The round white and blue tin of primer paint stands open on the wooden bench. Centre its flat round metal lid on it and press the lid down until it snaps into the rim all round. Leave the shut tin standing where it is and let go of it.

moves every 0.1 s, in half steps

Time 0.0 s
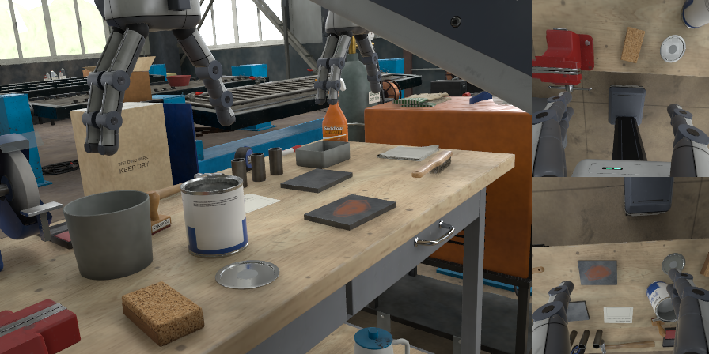C515 R534523463500600500433500426126t500425646i512574647m488574647e547471443 L474519374499600501566500575126t500575645i512426647m488426647e490469357

R500498498t500501500i500499500m500499500 L500498498
R494502492502514502500t500509500i500491500m500491500
R483508484503538505500t500507502i500497501m500497501
R472518471505558507500t500516504i500488503m500488503
R461526462506570512500t500502499i500497499m500497499
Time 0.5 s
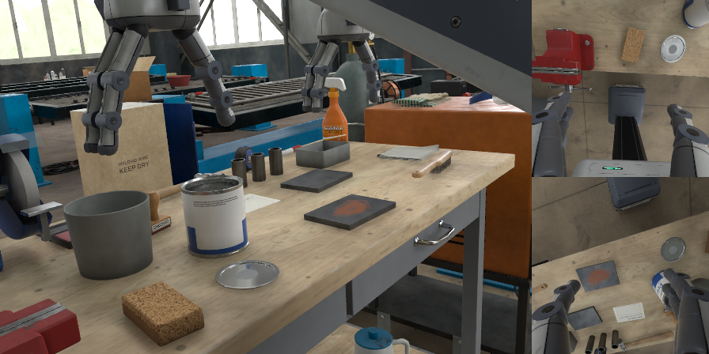C515 R529526460496600503414498450111t500437648i512565649m488565649e545473439 L474519374499600501566500575126t500575645i512426647m488426647e490469357

R455534455505576513500t500499498i500498499m500498499
R454538450503578515500t500496497i500501498m500501498
R455540447501578515500t500501500i500499500m500499500
R455540447498578516500t500516503i500487502m500487502
R454542448498576518500t500501500i500501500m500501500
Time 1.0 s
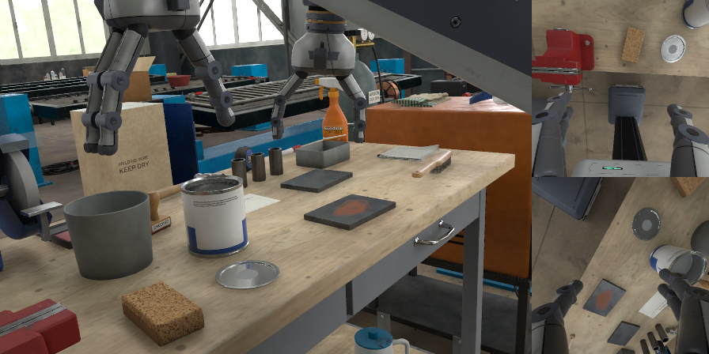C515 R517536448489599510401487512106t500438647i512561648m488561648e540483424 L474519374499600501566500575126t500575645i512426647m488426647e490469357

R456544449497576520500t500509501i500494501m500494501
R458544449496576519500t500493497i500505498m500505498
R460546452495576521500t500495498
R459546456493576523500
R457548457490576524500
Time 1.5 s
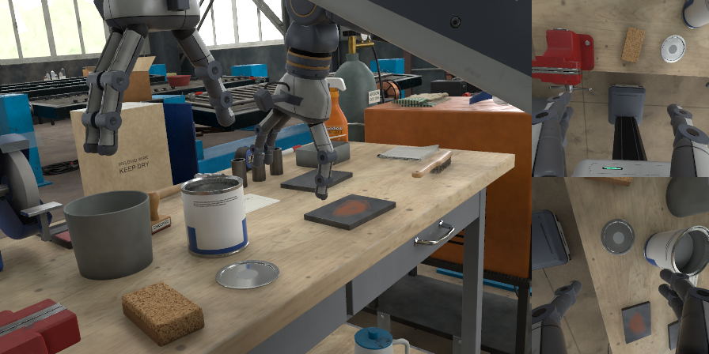C515 R504550435479596517442473577109t500437645i512562647m488562647e536495409 L474519374499600501566500575126t500575645i512426647m488426647e490469357

R455550463490574524500
R456552469490574524500
R454552479488574526500
R449552488487572528500
R453546497485572529500
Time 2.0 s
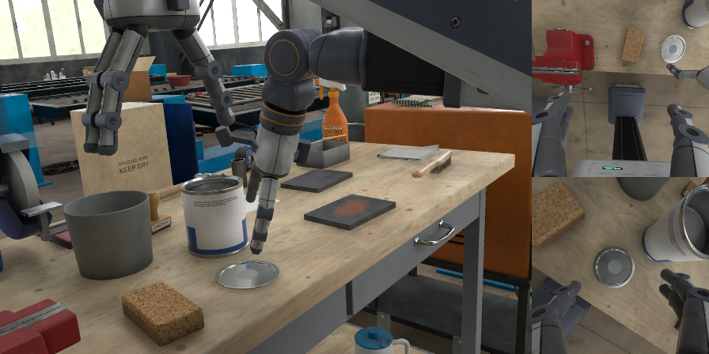C515 R491565429471593524509477597109t500436645i512563646m488563646e530508400 L474519374499600501566500575126t500575645i512426647m488426647e490469357

R463538508485572531500
R475526513485562527500
R483514511487548522500
R490506506493532515500
R497500503496514507500
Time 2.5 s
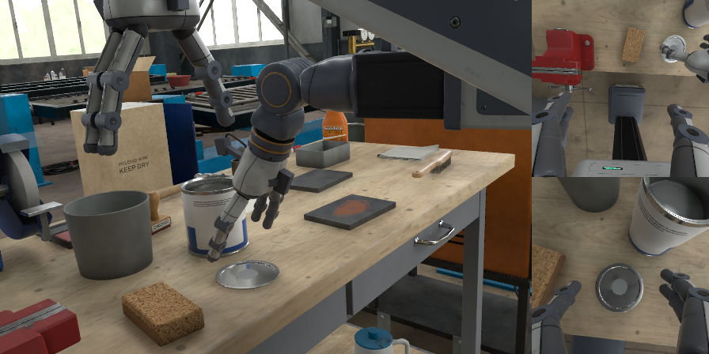C515 R485570432465589529553493585109t500436645i512563646m488563646e527516400 L474519374499600501566500575126t500575645i512426647m488426647e490469357

hold
hold
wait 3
R503496497
hold
R502496498
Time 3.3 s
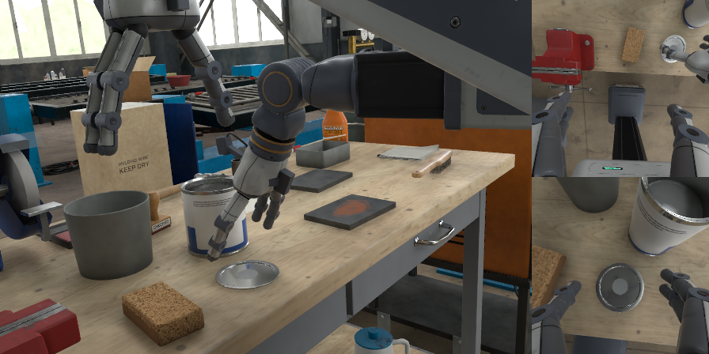C515 R485570432465589528554494584109t500436645i512563646m488563646e527515400 L474519374499600501566500575126t500575645i512426647m488426647e490469357

hold
hold
R502526498
R503552497
R503556497
R502544498
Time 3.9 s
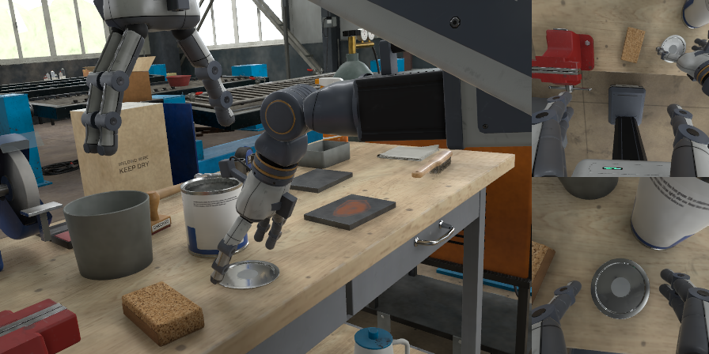C515 R485580432465589528554494584109t500436645i512563646m488563646e528522400 L474519374499600501566500575126t500575645i512426647m488426647e490469357

R502528498
R500516498
R500506498
hold
hold
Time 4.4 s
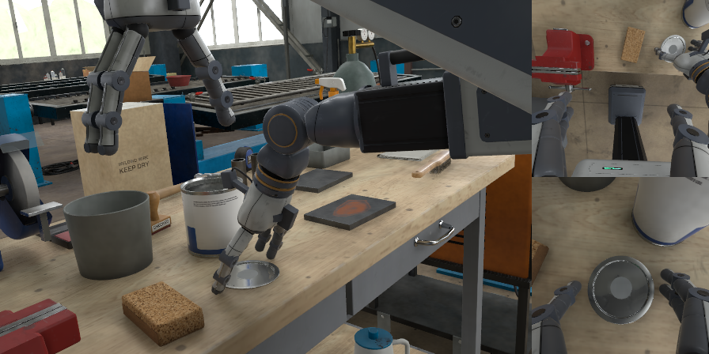C515 R485583432464589528554495584109t500436645i512563646m488563646e528526400 L474519374499600501566500575126t500575645i512426647m488426647e490469357

Rt500511500i500491500m500491500
Rt500514500i500488500m500488500
Ri500488500m500488500
Ri500488500m500488500
Ri500488500m500500501
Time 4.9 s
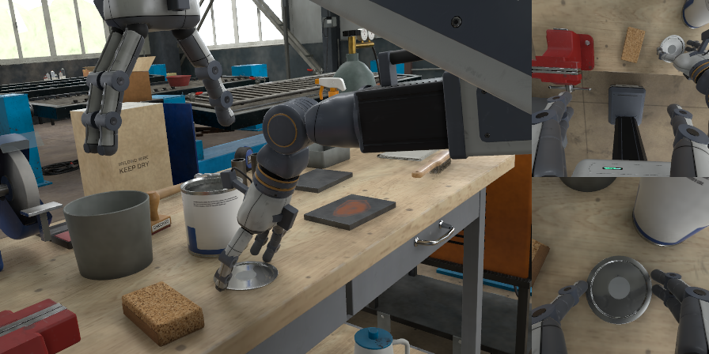C515 R485583431464589528554495584086t500446645i512548646m488551646e528526400 L474519374499600501566500575126t500575645i512426647m488426647e490469357

Rt500507500i500488500m500501500
Rt500508500i500495500
Rt500510501i500496500
Rt500510501
Rt500501501i500499500m500498500
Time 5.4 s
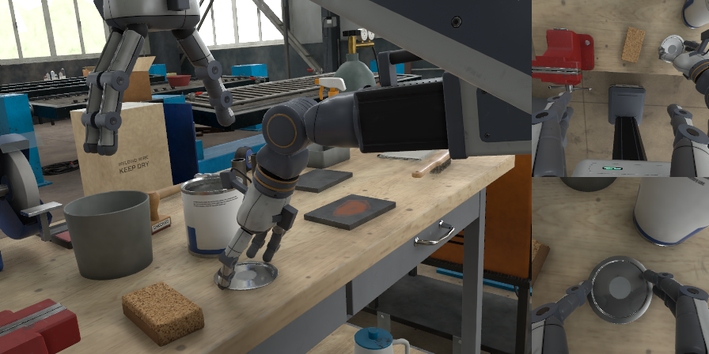C515 R485583431464589528554495584076t500453645i512539646m488553646e528526400 L474519374499600501566500575126t500575645i512426647m488426647e490469357

Rt500504500i500496500m500493501
Rt500509499i500491499m500488500
Rt500514499i500489498m500486500
Ri500491499
hold
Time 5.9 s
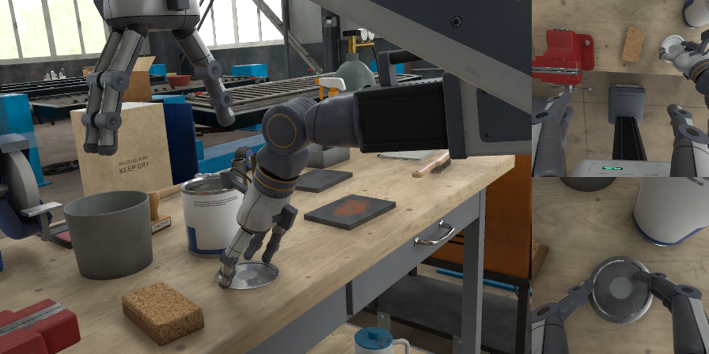C515 R485583431464589528554495584068t500454645i512528645m488550646e528526400 L474519374499600501566500575126t500575645i512426647m488426647e490469357

Ri500498500
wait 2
R502494500
R502482500
R502458500
R502436500
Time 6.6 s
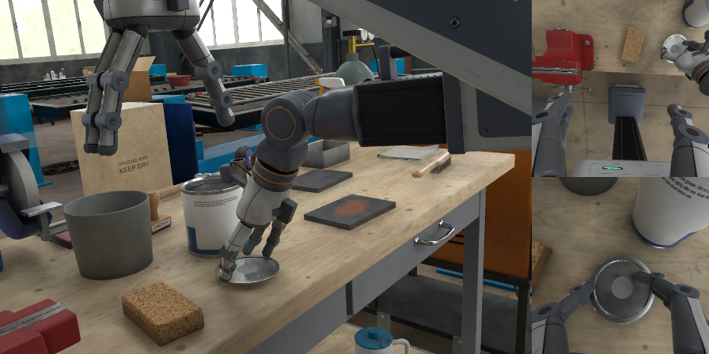C515 R485579432465589528554494584066t500456645i512527645m488552646e528523400 L474519374499600501566500575126t500575645i512426647m488426647e490469357

R502414500
R500400502500502500500
R498394508
R496398518500504500500
R490414543
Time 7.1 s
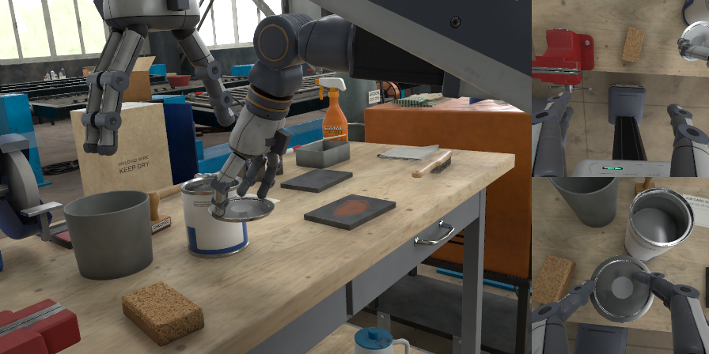C515 R485554434465589529555494583066t500456645i512527645m488552646e527503402 L474519374499600501566500575126t500575645i512426647m488426647e490469357

R485436564502504500500
R484466570502504500500
R486488560500504500500
R491500541
R495502523
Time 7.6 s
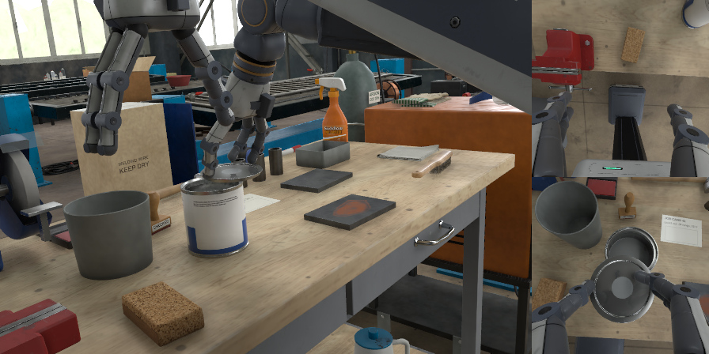C515 R481546449466589530558494582066t500456645i512527645m488552646e521496415 L474519374499600501566500575126t500575645i512426647m488426647e490469357

hold
R502498502
hold
hold
hold
R486498517
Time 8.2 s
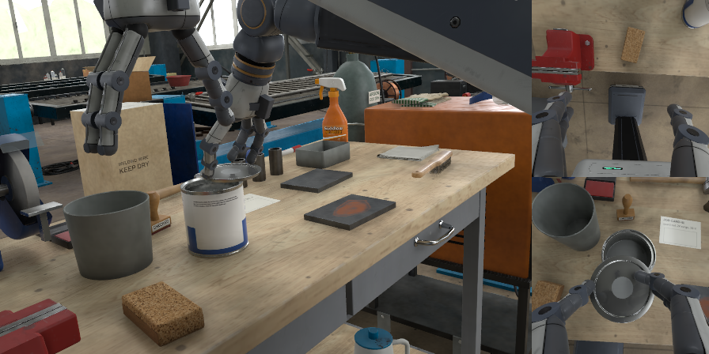C515 R481546451466589530558494582066t500456645i512527645m488552646e521496416 L474519374499600501566500575126t500575645i512426647m488426647e490469357

R469500538
R460506550
R460512550
R473518535
R488522516
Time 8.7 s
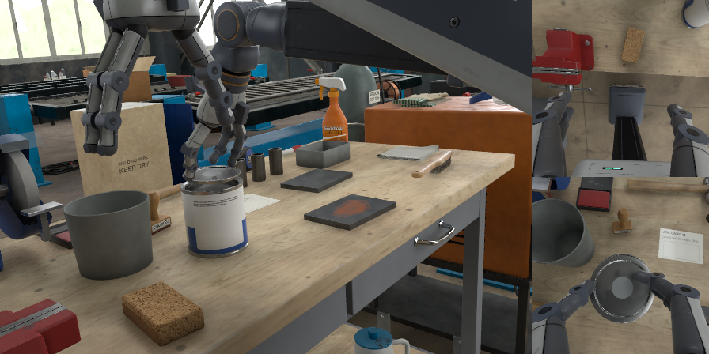C515 R471550462466589530558494582066t500456645i512527645m488552646e511498427 L474519374499600501566500575126t500575645i512426647m488426647e490469357

R497516503
R500510500
R502504498
R502500498
R502498498
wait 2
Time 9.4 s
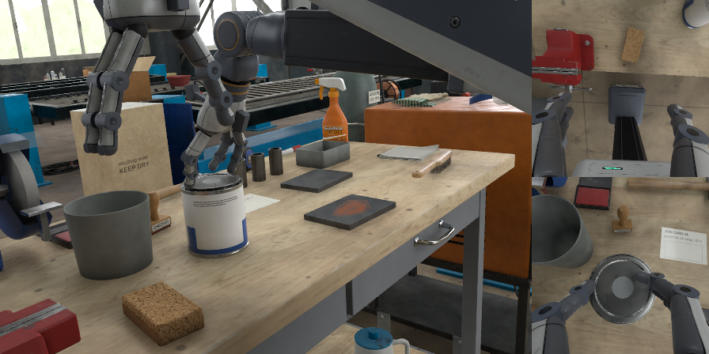C515 R471553463466589530558494582066t500456645i512527645m488552646e511501428 L474519374499600501566500575126t500575645i512426647m488426647e490469357

R502504498
R502510498
R502514498
R502518498
R502522498
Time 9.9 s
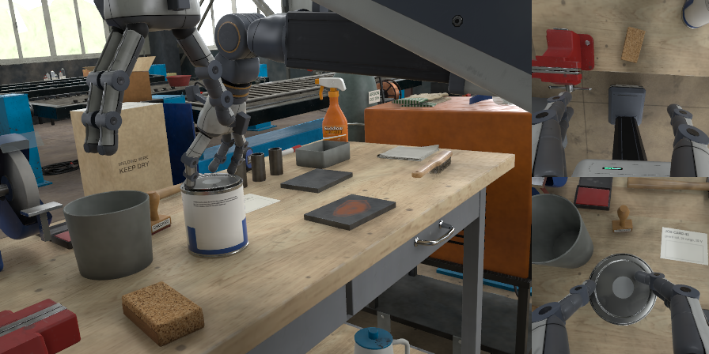C515 R471553463465589531558494582066t500457645i512527645m488553646e511502428 L474519374499600501566500575126t500575645i512426647m488426647e490469357

R502522498
R502524500
hold
hold
R504510501t500506500i500503501m500486501
R504494501t500497501i500514502m500493501
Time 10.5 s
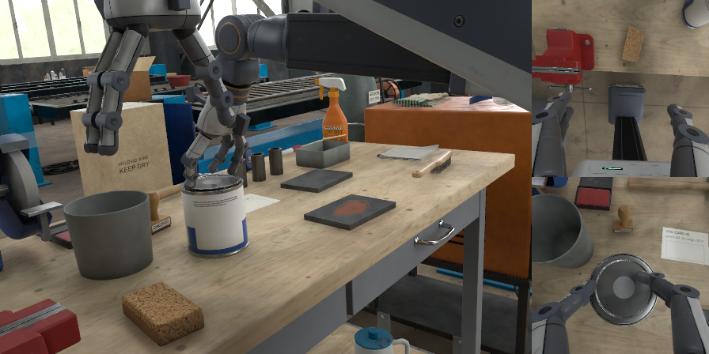C515 R471553462465589531558495582065t500458645i512527645m488554646e511502428 L474519374499600501566500575126t500575645i512426647m488426647e490469357

R504474499t500487501i500526502m500501501
R510454492t500485500i500527500m500505500 L502496498
R521434480t500487499m500507500
R536426469t500493499i500509499m500504500
R551432456
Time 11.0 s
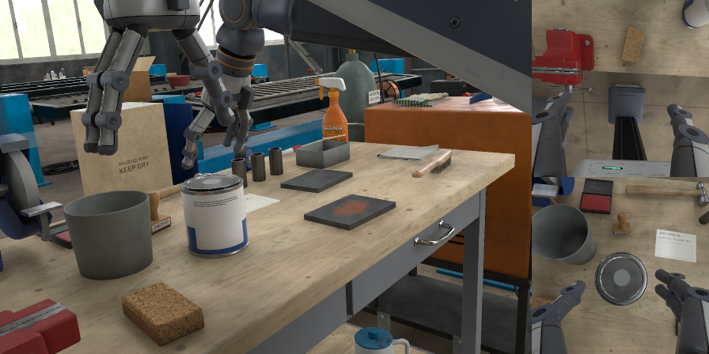C515 R475541459466589530558494582098t500442645i512556647m488557647e515492424 L474519374499600501566500575126t500575645i512426647m488426647e490469357

R561444448t500499500
R558460452
R545474463
R525488481
hold
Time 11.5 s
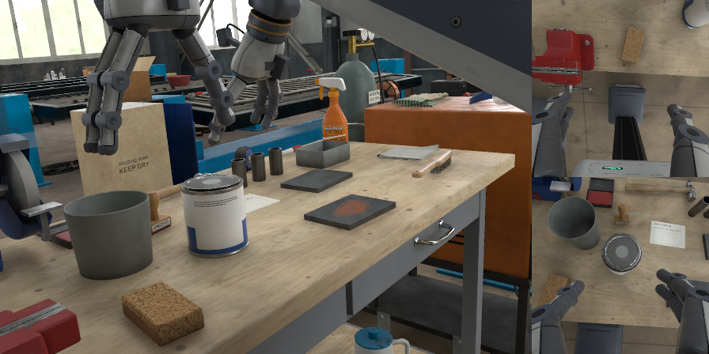C515 R488532449466589530558494582099t500441645i512557647m488558647e527485415 L474519374499600501566500575126t500575645i512426647m488426647e490469357

R500498498
R500498498
hold
hold
hold
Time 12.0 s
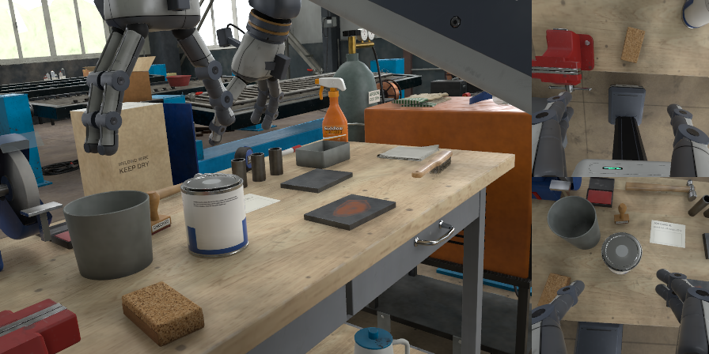C515 R487532449466589530558494582099t500441645i512557647m488558647e527485415 L474519374499600501566500575126t500575645i512426647m488426647e490469357

hold
hold
hold
